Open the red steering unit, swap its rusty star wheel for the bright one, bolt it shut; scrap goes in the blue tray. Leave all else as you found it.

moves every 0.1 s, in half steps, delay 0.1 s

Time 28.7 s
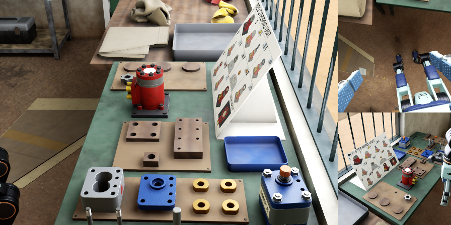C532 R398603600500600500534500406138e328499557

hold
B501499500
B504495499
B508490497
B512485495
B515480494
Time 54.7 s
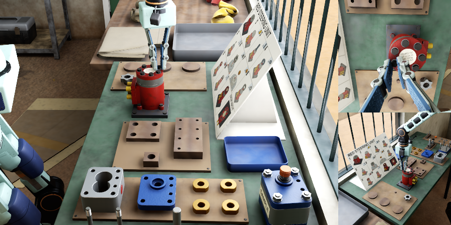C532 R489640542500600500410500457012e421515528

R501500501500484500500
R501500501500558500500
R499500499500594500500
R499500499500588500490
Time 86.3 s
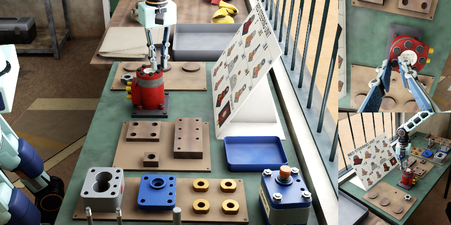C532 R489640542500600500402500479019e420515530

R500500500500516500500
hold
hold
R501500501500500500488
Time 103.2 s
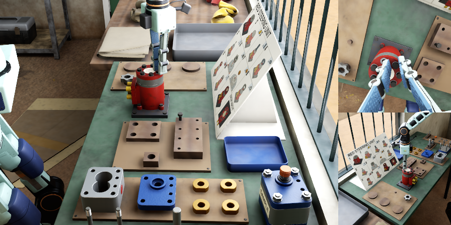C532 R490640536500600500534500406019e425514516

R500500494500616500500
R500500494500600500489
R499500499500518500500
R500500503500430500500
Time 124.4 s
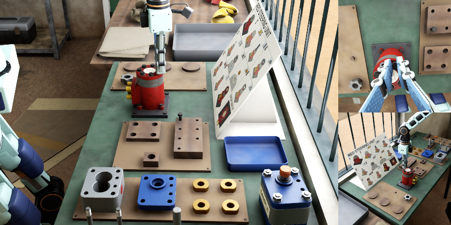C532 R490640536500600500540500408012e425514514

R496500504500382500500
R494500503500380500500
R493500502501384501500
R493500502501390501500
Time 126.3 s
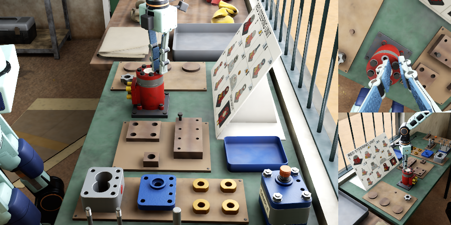C532 R490640537500600500545501411019e425514514

R501500493500620500500
R500500494499618501500
R498500496499602501489
R500500500500520500500
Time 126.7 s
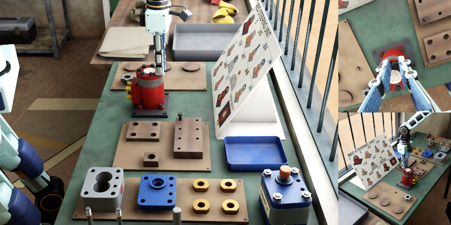C532 R490640535500600500461500408019e423514520

R500498503500428500500
R503498506501388499500
R502498507501380499500
R499498507501380499495
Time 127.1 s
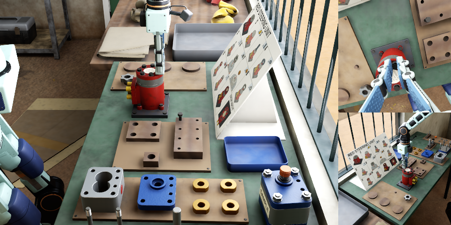C532 R490640536500600500529500404012e425514516

R499498507500382500500
R497498506500380500500
R496498504501380499504
R494498503501380499500
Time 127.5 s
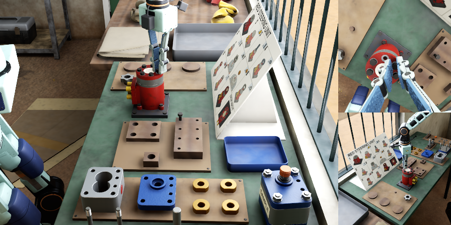C532 R489640537500600499588500452012e426514510

R494498503500390500500
R496498502501432501500
R499498501501474501500
R499500501
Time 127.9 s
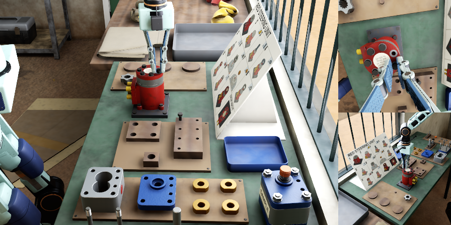C532 R489640537500600500599500515012e427514505

hold
R499502501500508500510
R501502501500548500507
R506500500500590500500
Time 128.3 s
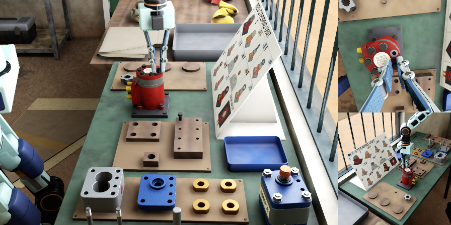C532 R488640538500600500600500508017e427514507

R507500498500610500500
R506500497500612500500
R504500496500614500500
R504498496500614500500
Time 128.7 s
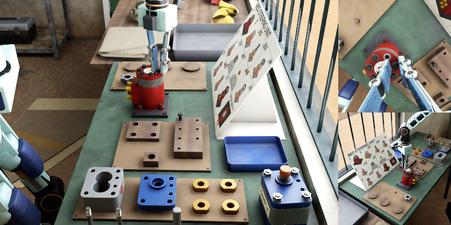C532 R490640537500600500575500433019e426514513

R503500494500614500500
R503500494500612500500
R501500493500612500500
R500500494500606500488
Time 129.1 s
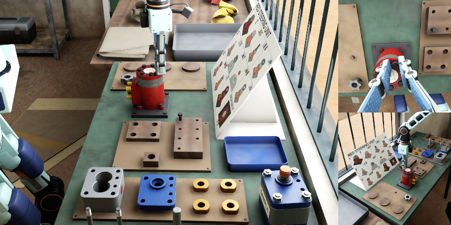C532 R490640536500600500498500400019e424514518

R498500496500566500500
R500500500500514500500
R500500503500456500500
R500500506500410500500
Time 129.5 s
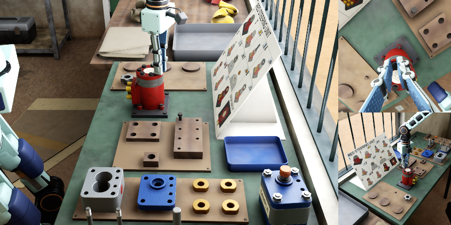C532 R490640535500600500465500406012e423514519

R500500506500390500500
R499500507500388500500
R497500506500390500500
R496498504500398500500
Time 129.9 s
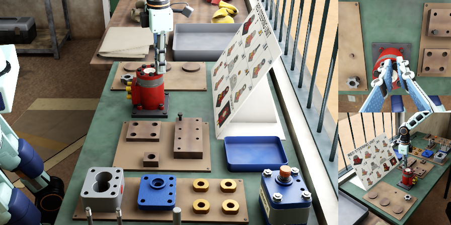C532 R490640537500600500545500410012e425514514

R497494503500436500500
R499490501500476500500
hold
hold
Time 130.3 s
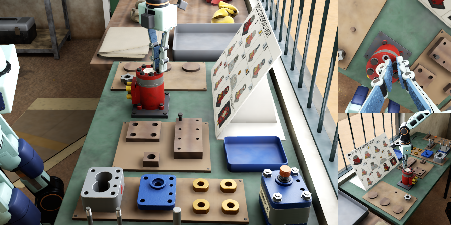C532 R490638537500600500575500434012e425513512

hold
R500482500
R500462500
R500448500
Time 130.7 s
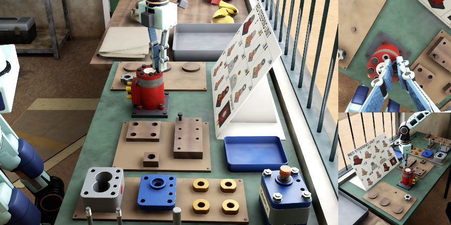C532 R490636537500600500575500434012e423512511

R501446499
R507454490
R519466480
R537486464
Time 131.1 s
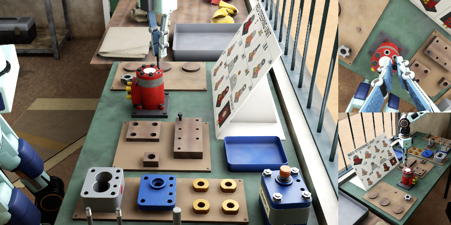C532 R491625536500600500575500434012e419510510

R552510448
R563536433
R573554426
R574564424501500499500
